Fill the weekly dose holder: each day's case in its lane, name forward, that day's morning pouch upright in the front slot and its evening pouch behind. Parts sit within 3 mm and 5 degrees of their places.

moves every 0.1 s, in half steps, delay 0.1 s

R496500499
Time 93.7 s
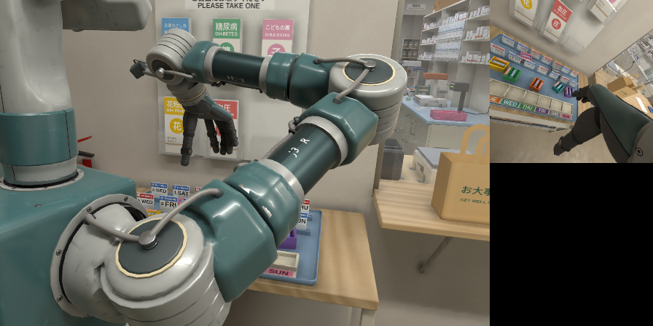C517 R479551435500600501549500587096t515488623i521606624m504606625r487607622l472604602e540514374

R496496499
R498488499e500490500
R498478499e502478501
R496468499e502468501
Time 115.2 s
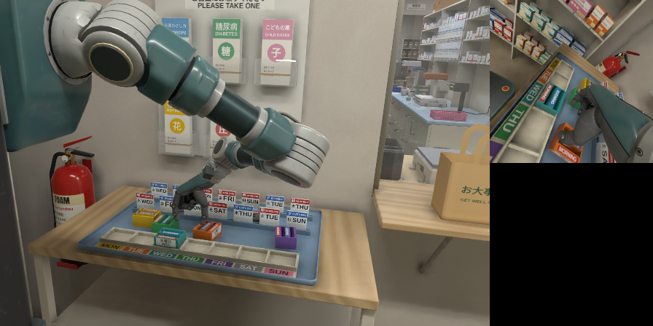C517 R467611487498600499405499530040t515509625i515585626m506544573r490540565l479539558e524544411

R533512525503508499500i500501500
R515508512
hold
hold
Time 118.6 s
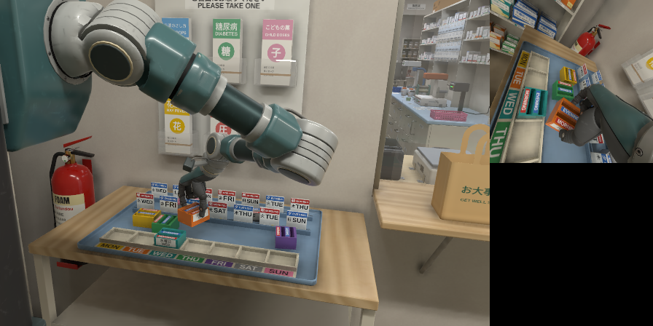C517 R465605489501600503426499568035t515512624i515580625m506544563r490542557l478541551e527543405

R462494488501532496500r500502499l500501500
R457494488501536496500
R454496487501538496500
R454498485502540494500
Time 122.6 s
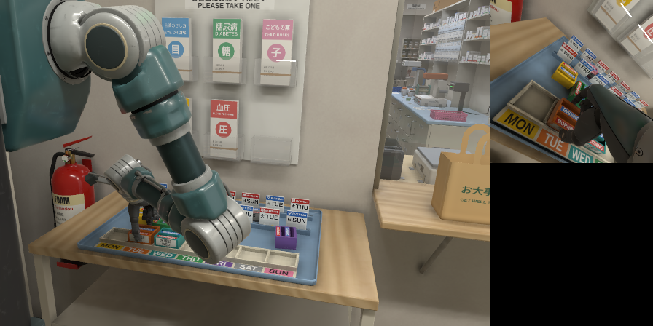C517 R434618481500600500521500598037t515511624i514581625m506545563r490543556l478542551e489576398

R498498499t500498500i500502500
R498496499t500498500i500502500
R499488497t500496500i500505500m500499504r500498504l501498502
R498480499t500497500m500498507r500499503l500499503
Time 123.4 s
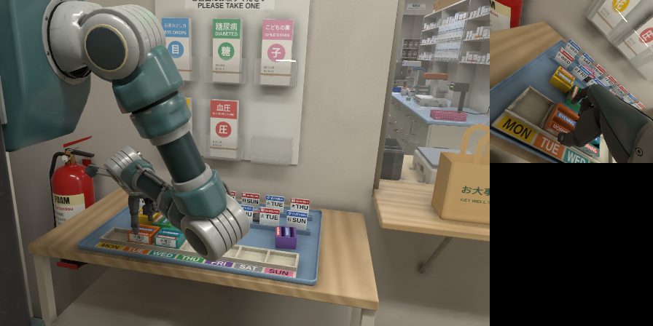C517 R434613485500600500521500598044t515506624i515587625m506543572r490541562l478540557e488576404

R480490582502498501500r500500502e472496569
R477498590502498501500r500500502e469492572
R479502586502496501500r500500502l501500501e467490565
R481506574r500499501e470490553
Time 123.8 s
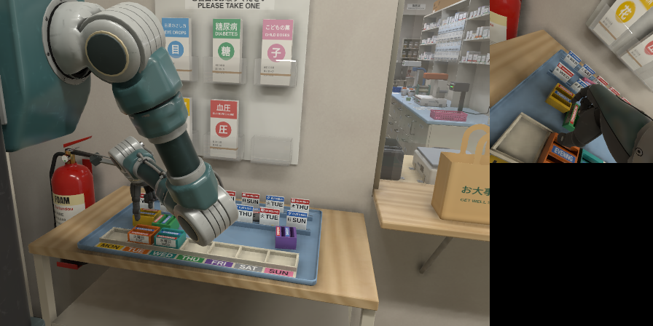C517 R430611500499600501520499598046t515505624i515588625m506544574r490541564l478540558e483575415

R487510551r500499501e478492537
R491510531l500499501
R495504513
hold
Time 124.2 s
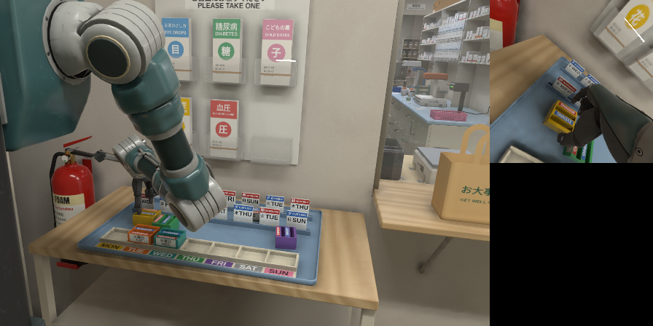C517 R427613513499600501519499598046t515505624i515588625m506544574r490540566l479539559e477573424

hold
hold
R501516498503498499500
R503532499503496499500t500501500i500499500
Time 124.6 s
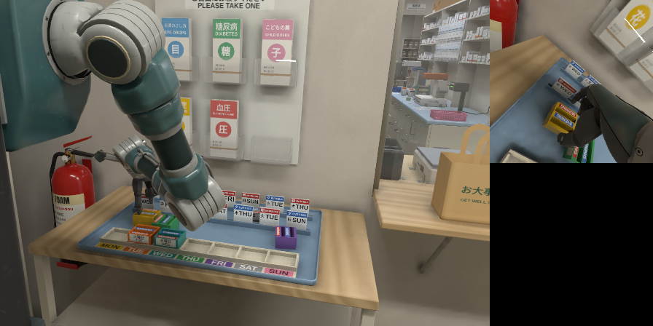C517 R427613513499600502518499598046t515505624i515588625m506544574r490540566l478539560e477573424

R501538498t500504500i500495500
R499532497t500501500i500499500
R499518497
hold
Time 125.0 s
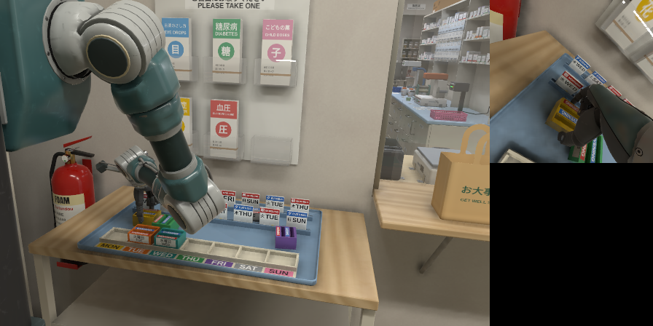C517 R428621513499600502517498599043t515507624i515586625m506544574r490540566l478539560e477574422

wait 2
Rt500505500i500494500
Rt500509500
Rt500504500i500495500
Rt500498500i500499500
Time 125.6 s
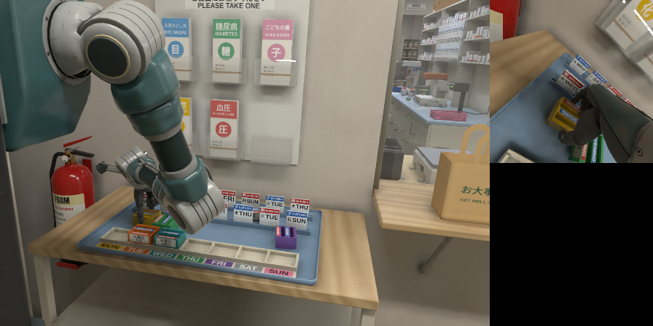C517 R428621513499600502517498599037t515511625i515582625m506544574r490540566l478539560e477574422

Rt500504500i500493500r500500499l500500499
Rt501512499i501487499m500500497r500500497l501500497
Rt501518498i501483498
Rm500500497r500500497l501501497
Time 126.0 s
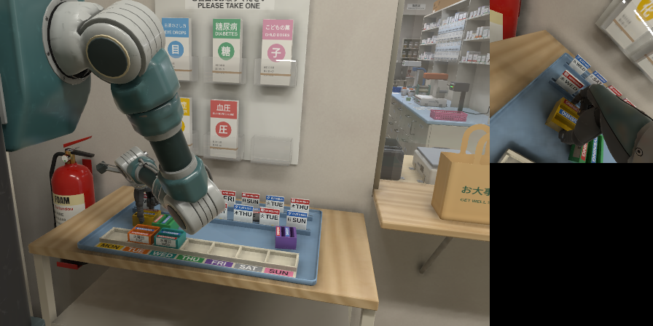C517 R428621513499600502517498599035t515511625i515580625m506544572r490540564l479539558e477574422

R496484499t501519497i502482497m500500497r500500497l501501497
R496458499m500500497r500500497
R497440497500496500500t501518498i502481497m500500497r500500497l500500498
R498438495500488500500m500500497r500501497l500500498e525486514
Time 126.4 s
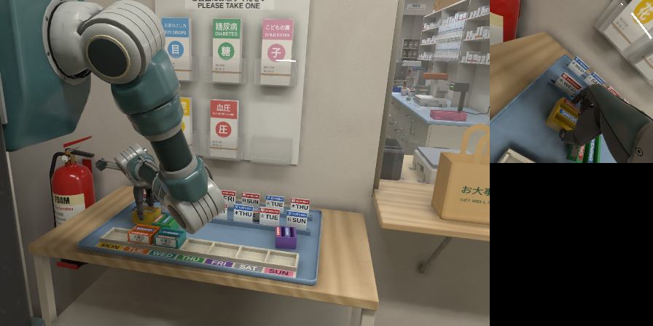C517 R428617513499600502517498599034t515512624i516580625m506544569r490540561l479540555e477574422

R497446490500478500500
R494458487499464502500m500500497r500501498l500501498
R492470482499454502500
R490478481499446502500
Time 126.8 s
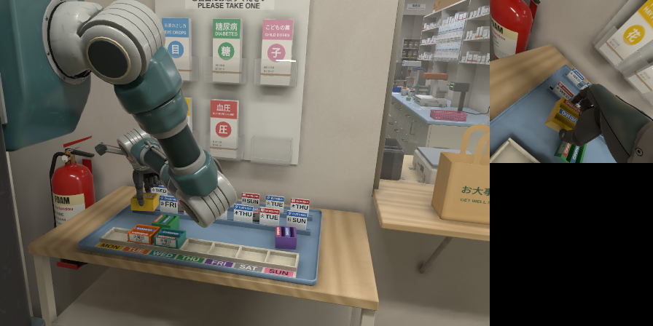C517 R427605511498600502496498600035t515512624i515580625m506544565r490541558l479540552e487570424

R491484479499440504500i501482497m500501498r499501499l500501499
R491492479499440504500
R491494479499440504500
R490496481497442503500r500501499
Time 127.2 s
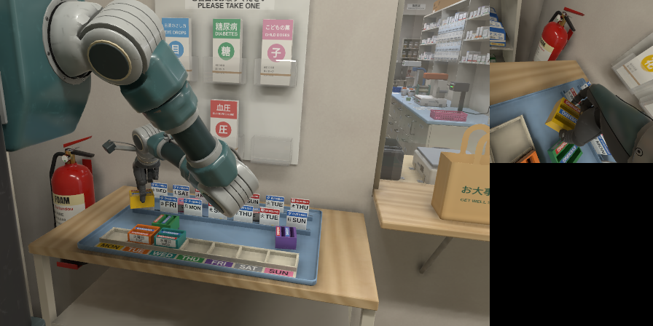C517 R425602507496600500454498589035t515512624i515579625m506545563r490542557l478542551e497563426

R492498482497444503500
R492502482497444503500
R492502482497446501500
R490502481499448502500
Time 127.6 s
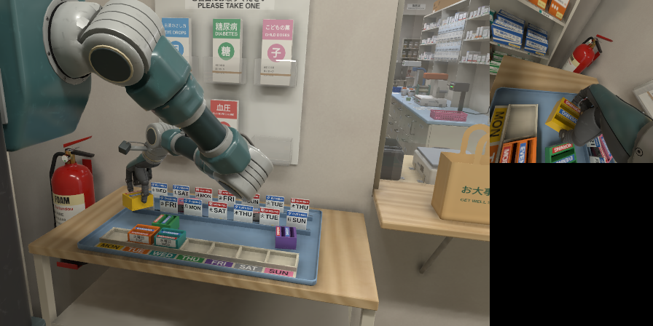C517 R424602503495600497422498562035t515512624i515579625m506545563r490542556l478542551e502557431

R490502481497448501500
R492502482497446501500
R490504481497444501500
R488506481497444501500
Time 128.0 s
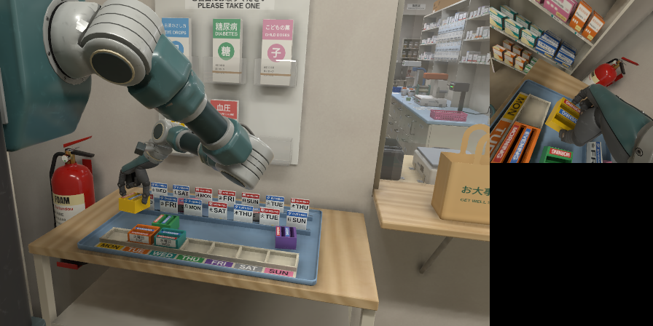C517 R423603500496600494405499532035t515512624i515579625m506545563r490542556l478542551e501554435

R488504481496442500500
R488504481496440499500
R490504481498440499500
R489506479498438499500
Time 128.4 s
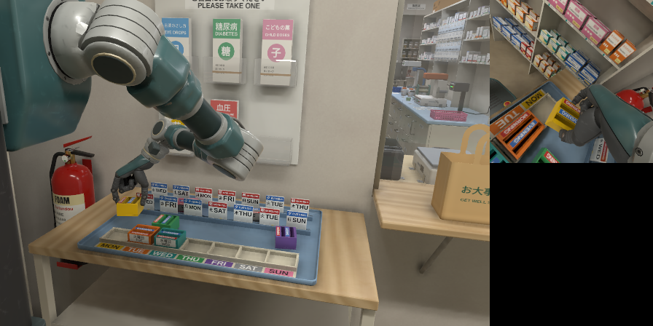C517 R420604495500600491401499484035t515512624i515579625m506545563r490542556l478542551e493552444

R489506479498438499500
R489506479498438499500
R489506479499440497500
R489506479499440497500
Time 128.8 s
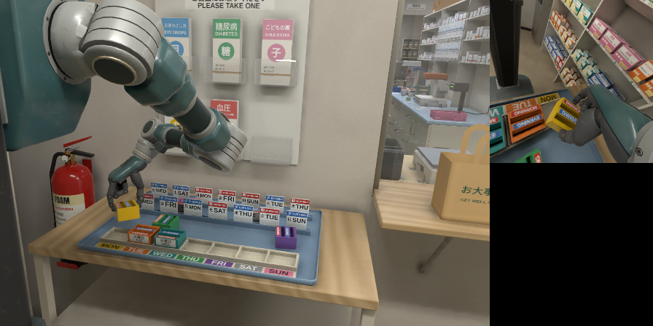C517 R419606491505599491419498442035t515512624i515579625m506545563r490542556l478542551e484550452

R489508479499438497500e453482534
R491508479500438496500
R490508481500442496500
R490508481499448497500
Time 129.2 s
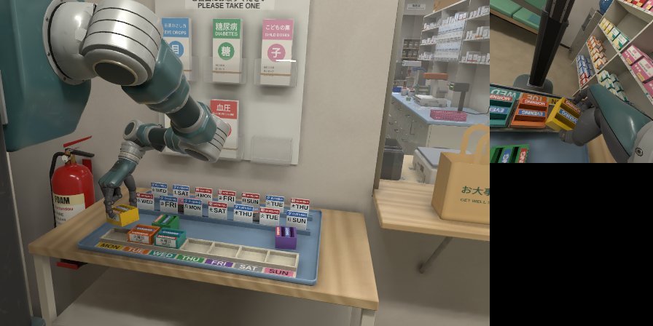C517 R417608487511599494453500412035t515512624i515579625m506545563r490542556l478542551e475547458

R491508484501460498500
R493508489501472498500
R496506492501484498500
R499502497
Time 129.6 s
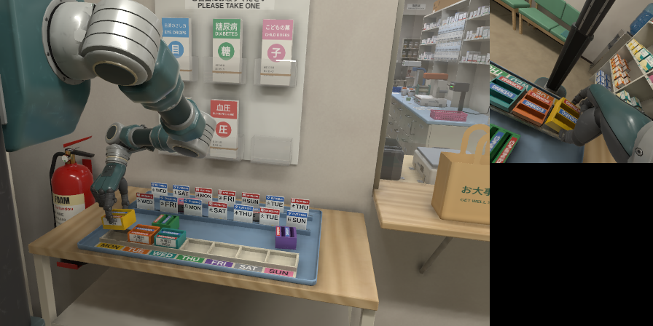C517 R416609485513599497477500403035t515512624i515579625m506545563r490542556l478542551e470546459

hold
R498498499500500500500
hold
R497510497498500499500
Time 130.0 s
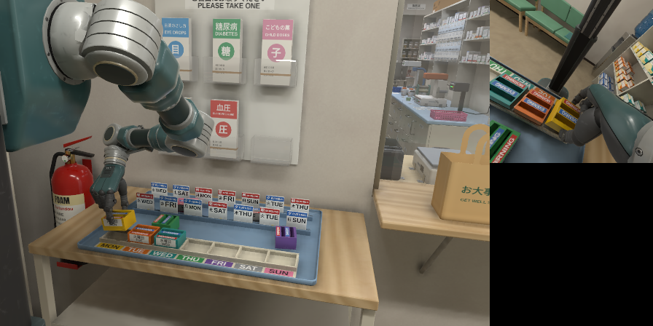C517 R416610485513599497479500402035t515512624i515579625m506545563r490542556l478542551e470546459

R495528496494498498500
R495534496494498498500
R494524498
R494514498
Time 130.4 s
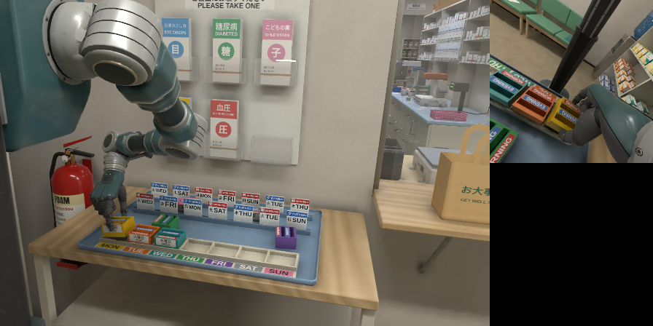C517 R415616484514599494480497402035t515512624i515579625m506545563r490542556l478542551e465548459

R492506499
R492504499500500504500
R496506499502500511500
R505510498504500517500t499519497r500501500
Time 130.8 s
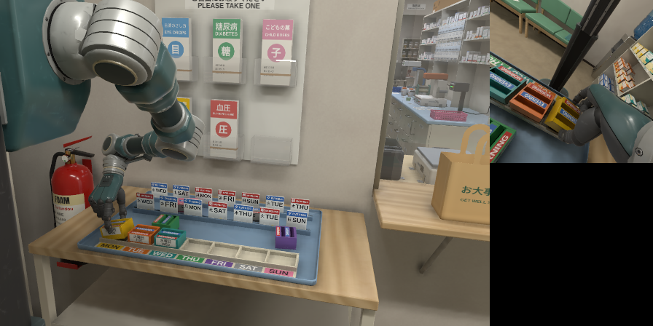C517 R414617485512599495480497402035t516512624i515579625m506545563r490542556l478542551e464548459

R510512495505500521500
R508510496504500517500
hold
hold
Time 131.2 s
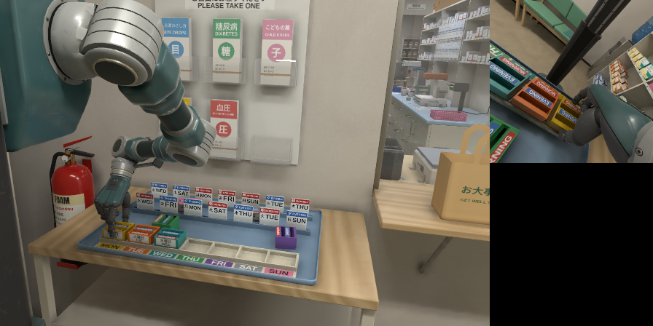C517 R416619484500600498481498402035t515512624i515579625m506545563r490543556l478542551e471550456

hold
Rt500509499i501491499
R498498499t499500500i499500500
Rt500499500i500501500
Rt500499500i500501500
R499498497t500498500i500501500
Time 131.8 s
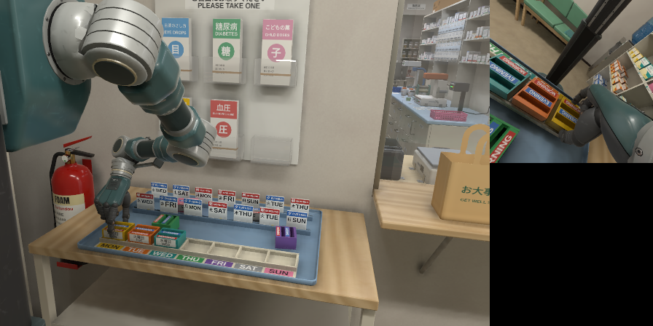C517 R416619484500600498481498402038t515510624i515581625m506545563r490543556l478542551e471550456

R499494497t500497500i500502500
R499482497500502500500t500495500i500506500m500499504r500498503l500499503
R502472501500506500500t500498500i500503500m500499506r500499503
R509470505500516500500t500498500i500504500m500500506r500498507l501498506
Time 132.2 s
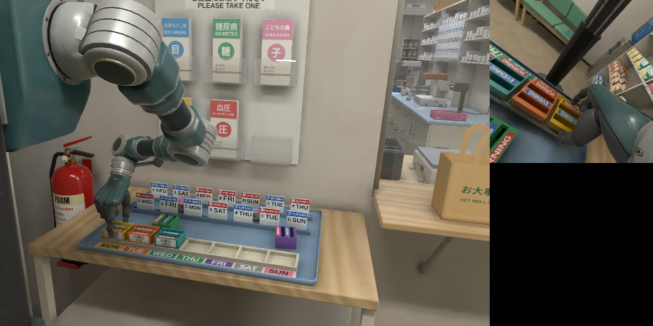C517 R415616484500600498480498402043t515507624i515586625m506544565r490542558l478541552e473550456

R518476509500530500500m500500506r500499505e536492496
R529484515500544500500m500500505r500500504l500500503
R535488520500556500500m500500504r500500502l500500502
R537492522500562500500m500500502r500500502l500500502
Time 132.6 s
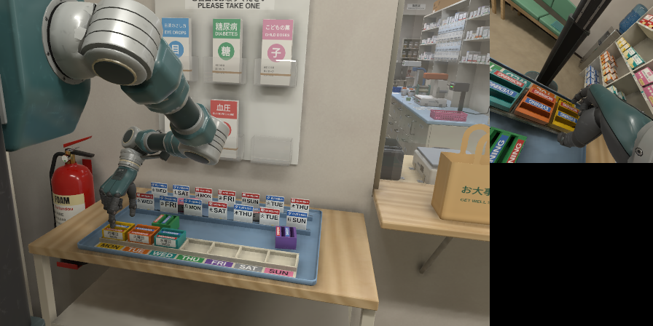C517 R420612487500600498456498410046t515505624i515588625m506544573r490541564l478540557e483549453

R538494523500564500500
R538498523501564498500r500499501
R538502523501564498500r500499501
R538502523503562499500
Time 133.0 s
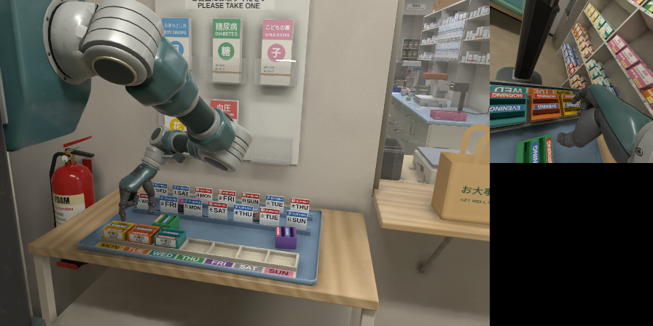C517 R428611492499600498423498436046t515505624i515588625m506544574r490541565l478539559e492550447

R538504523502562501500e549500461
R538506523500564500500
R538506523501564498500
R534508519501558498500
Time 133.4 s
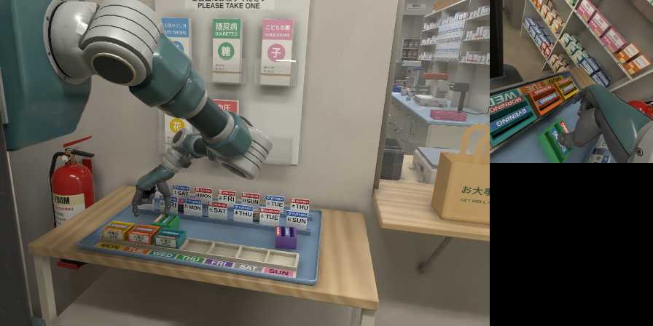C517 R438612498498600498401498485046t515505624i515588625m506544574r490540566l478539559e504551436

R529506519503550499500
R520506514502536501500
R512504507500522500500
R504502501
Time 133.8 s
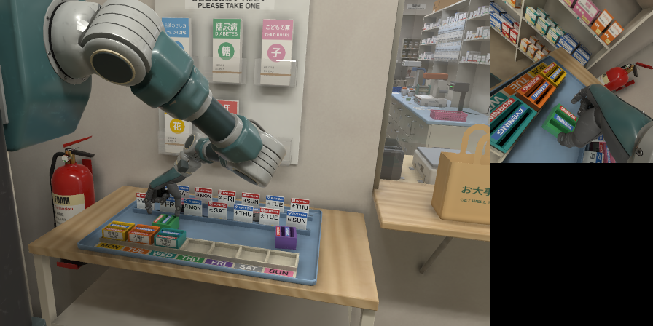C517 R444613502498600499402498517046t515505624i515588625m506544574r490540566l478539559e508552430

hold
hold
R498514499503500499500
R497530501t500501500i500499500
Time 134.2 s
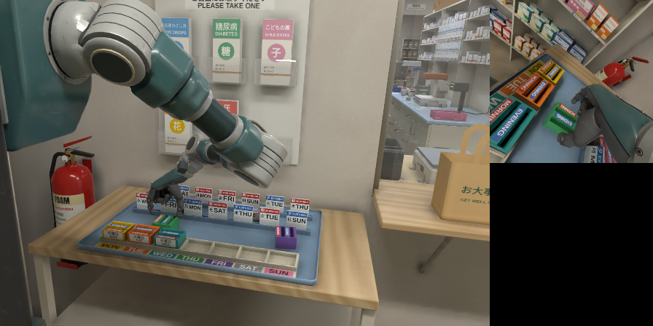C517 R444614502498600499402499519046t515505624i515588625m506544574r490540566l478539559e508552430

R498534499t500506500i501494500r500500499
R498528499t500501500i500499500r500501500
R498516499r500501500
Rr500500501
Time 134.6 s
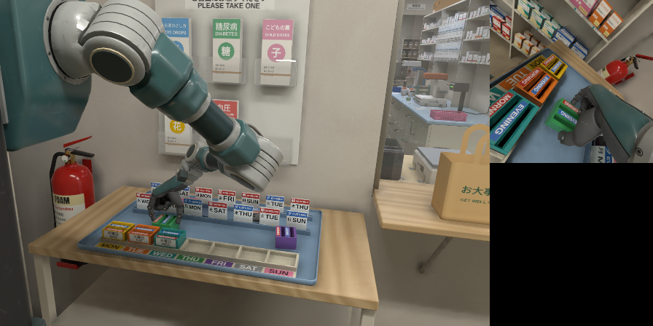C517 R445621502499600500402499519041t515508624i515585625m506544574r490540566l478539559e505555430

hold
hold
Rt500505500i500495500
hold
Rt500505500i500495500
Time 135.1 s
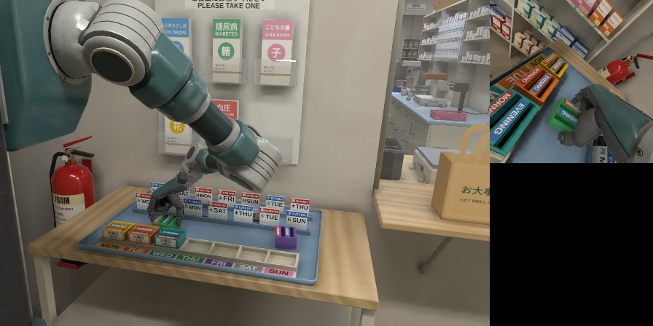C517 R444621502499600500402499519040t515509624i515584625m506544574r490540566l478539559e505555430

Rt500504500i500495500
Rt500499500i500499500
Rt500506500i501493500m500500499r500500499
Rt501513499i502487499m500500497r500500497l501500497
Rt501518498i502483498
R499488497m500500497r500500497
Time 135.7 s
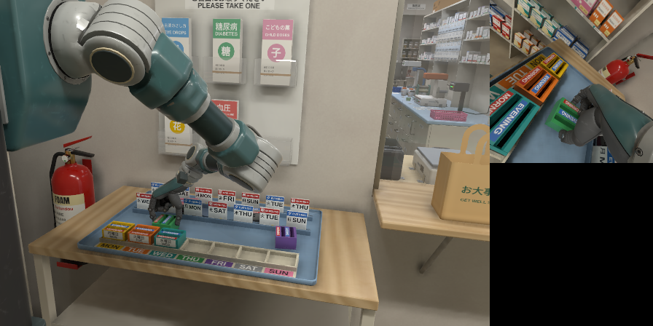C517 R444621502499600500402499519035t515511624i515580626m506544573r490540565l479539559e505555430

R500470496500498500500t501519497i501482497m500500497r500500497l501500498
R503450491500490500500m500500497r500500497l500500498
R513440483497478501500m500500497r500500497l500500498
R520442475496464500500m500500497r500500497l500500498
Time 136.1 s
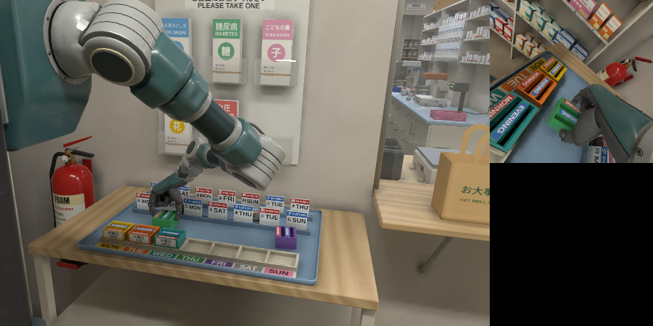C517 R445613501499600500401499514034t515513624i515580625m506544568r490540561l479540555e509551430

R527448467494450500500
R532460461494440500500t502518498m500500497r500501497l500501498
R535470458494436500500
R535480458493436497500e504474525
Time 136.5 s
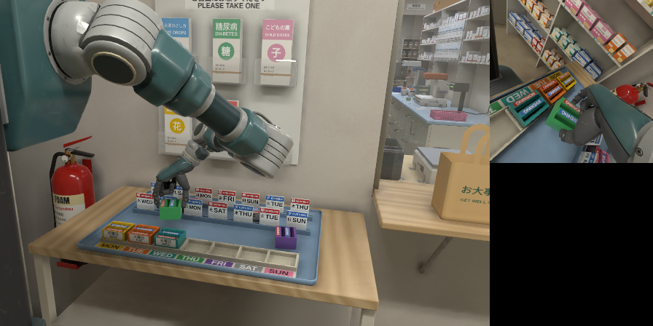C517 R452604494499600496403498476034t515512624i515580625m506544565r491540558l479540552e511546433

R533486457493436495500m500501498r499501499l500501499
R535492458493434495500
R534498455493434495500
R534502455495436496500r500502499
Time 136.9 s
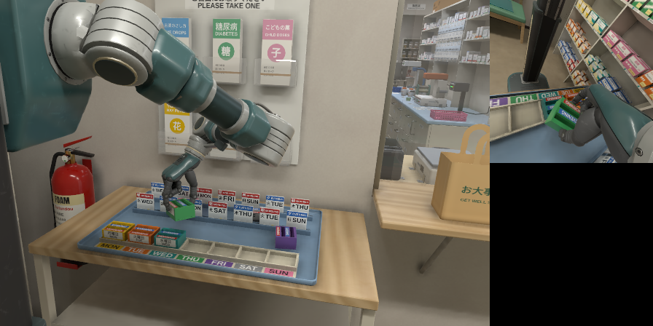C517 R460601485505600493425499434035t516512624i515580625m506545562r490541557l478541551e511542437

R534506455496436494500
R534508459496440494500e508474514
R531512462496444494500e510468514
R524520470498456495500e506472513
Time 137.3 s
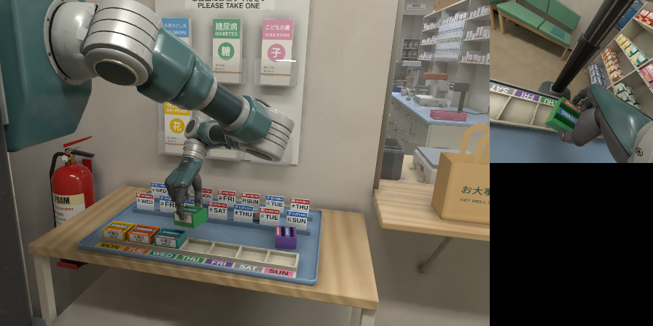C517 R467602477510599494457499410035t516512624i515580625m506545562r490543556l478541551e512539438

R515526478499470497500e501486509
R507532488499484497500e496500505
R502538494
R497534497
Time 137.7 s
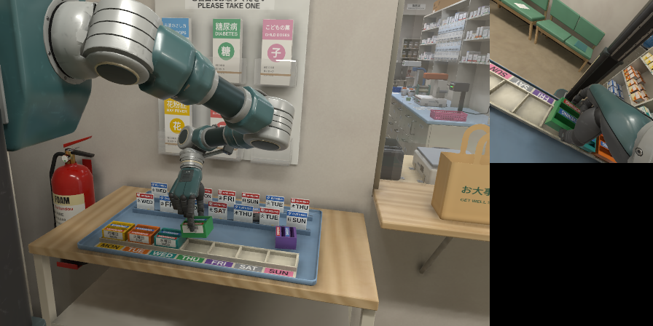C517 R471609472514599496480499402035t516512624i515580625m506545562r490543556l478541551e512537440

R498516499
hold
hold
hold
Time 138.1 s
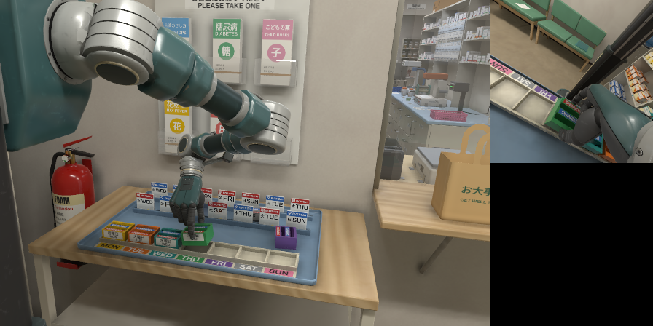C517 R471612473514599496480499402035t516512624i515580625m506545562r490543556l478541551e512538440

R495508496501500503500
R491516495499500504500
R493518495
R494512500
R493506502
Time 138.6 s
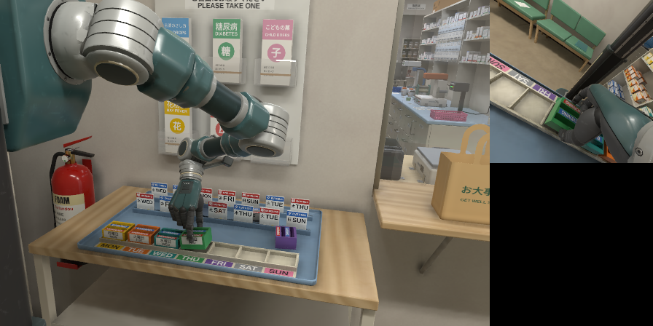C517 R470616472513599495480498402035t516512624i515580625m506545562r490543556l478541551e510540440

R489502500502500501500
R494504498504500508500
R501508498504500517500
R508512496503500520500
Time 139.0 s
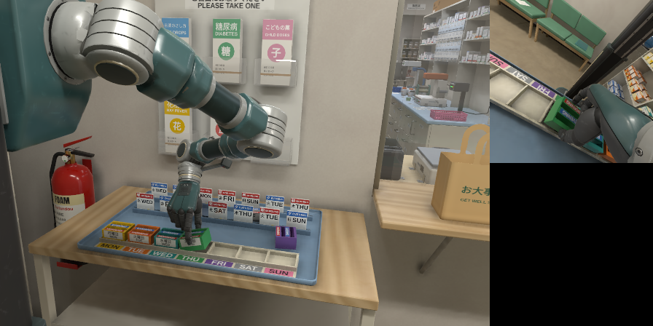C517 R469617472511599496480498402035t516512624i516580625m506545562r490543556l478541551e510540440

R510512495504500518500
hold
R499502497500500504500
hold
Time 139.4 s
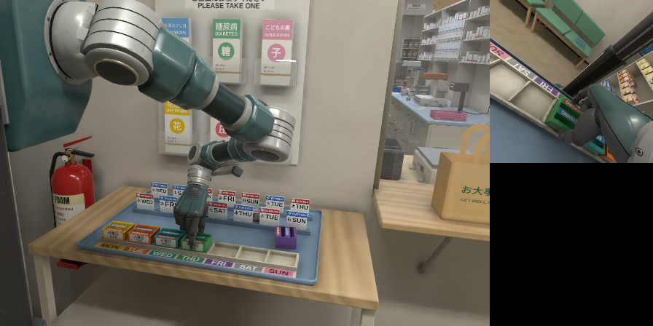C517 R471619472498600499480498402035t516512624i515580625m506545562r490543556l478541551e513541436

hold
R496498499t500514498i501487498
Rt500505500i500495500
Rt500499500i500501500
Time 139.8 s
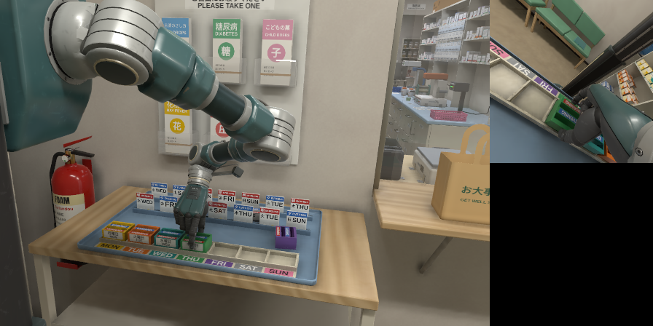C517 R471619472498600498480498402035t516512624i516580625m506545562r490543556l478541551e513541436

R496498499t500499500i500501500
Rt500498500i500502500
R498494499t500498500i500502500
R499484497t500495500i500505500m500499502r500499501l500499501
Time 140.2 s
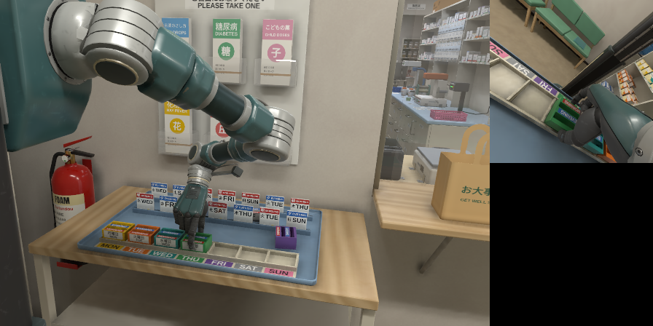C517 R471618472498600498480498402039t517509624i516583626m506545562r490543556l478541551e513540436

R500472500t499497500m500499506r500499502l500499504
R506466507502506501500r500498506l500499503
R513464518501516503500t499498500i500503500m500500506r500499504l501499506
R526466533502528507500t499494500i499507500m500500506r500497504l501499504
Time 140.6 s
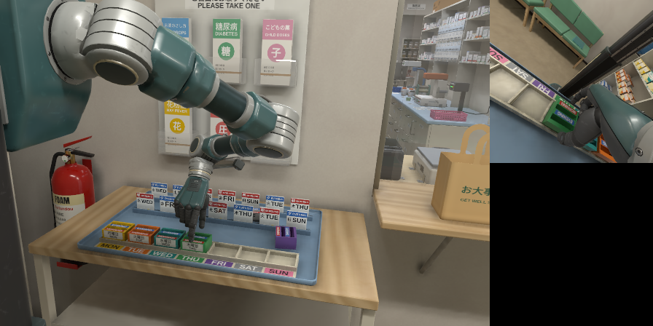C517 R472612474497600499475498403045t516506624i515587626m506544569r490541561l478540555e516538435

R537470550505540510500m500500505r500498503l501499504
R545476562508550514500m500500503r500499503l500500502
R550478568510554514500i500501500e514486492
R551480568510556512500m500500501e513486494
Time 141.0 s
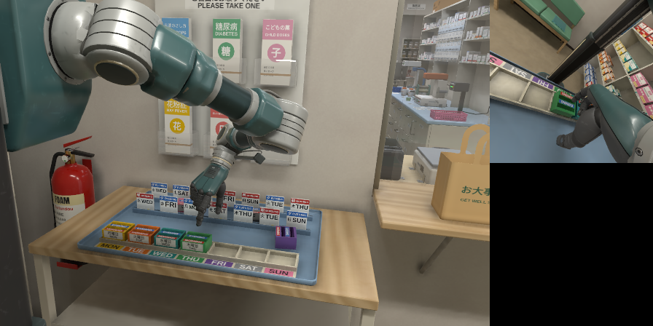C517 R480607485489599505448498414053t515501624i515593626m506544573r490539564l478539559e519536433

R551480570513558511500r500501501
R551484570513558511500r500501501
R551490570514558509500r500501501
R547496569517558506500
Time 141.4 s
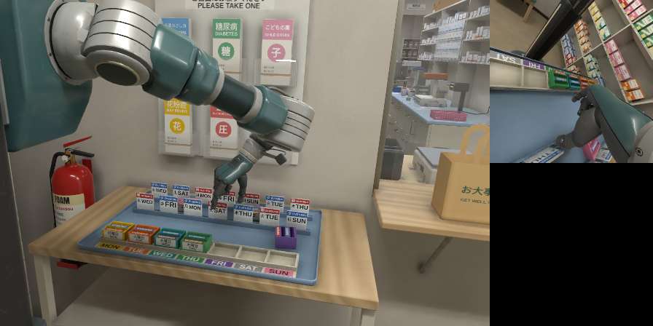C517 R491603501485597518418498443053t515501624i515594626m506544574r490540565l478539559e521534432

R547500569518558504500
R547508569518556504500
R541516567516552502500
R533528555515544501500e486514508
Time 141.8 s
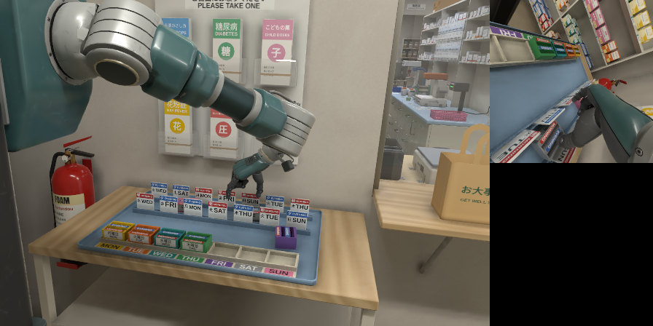C517 R504605519493593536401498487053t515501624i515594626m506544574r490540566l478539559e520536431

R523536541511534500500e481514510
R513540522507520498500
R503534510505508498500
R497520501
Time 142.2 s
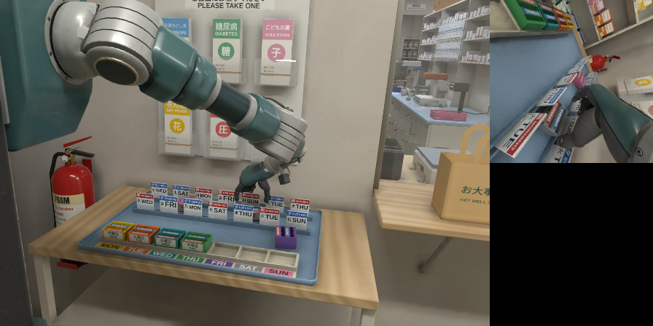C517 R508612525500591541400498504053t515501624i515594626m506544574r490540566l478539559e517539433

hold
R497498497
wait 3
R496498499500502500500
R496496499
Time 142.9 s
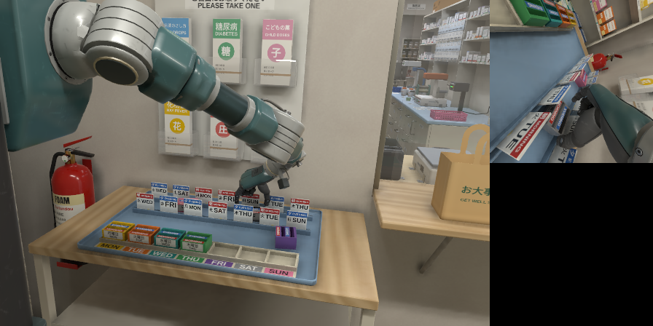C517 R508613526500591542400498504053t515501624i515594626m506544574r490540566l478539559e516540433

R497496497
hold
hold
hold
R498514499498498499500
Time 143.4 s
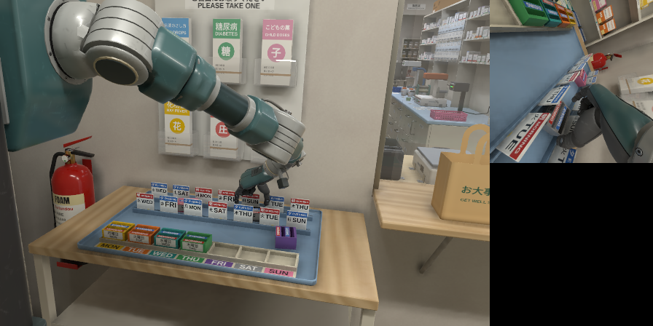C517 R508613525501591542400498505053t515501624i515594626m506544574r490540566l478539559e516540433

R498530499496496499500t500501500i500498500
R496536499t500505500i500496500
R497530497498498499500t500501500i500499500
R498516495
